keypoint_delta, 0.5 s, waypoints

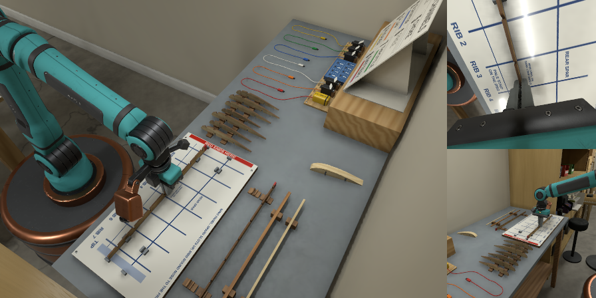R -194 791 500, 0 100 0, 83 0 -55, 3. Camera 823, -3 77 63, 100 4 0

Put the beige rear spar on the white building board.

R501496500485499511513500492
